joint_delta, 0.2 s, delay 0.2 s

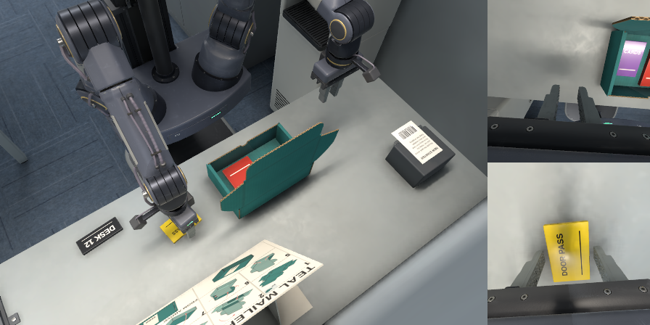R joints -32 35 -40 103 2 48 78, 455 -213 775, 0 0 -100, -99 -16 0, 71. L joints -53 19 -60 93 -3 75 -4, 432 251 940, 1 0 -100, 0 -100 0, 26. Torso joints 361. Base. Camera 814 -271 1689, -40 28 -88, 56 83 1

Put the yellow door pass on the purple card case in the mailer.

R502502501499501498498460 L501500500501501499500500
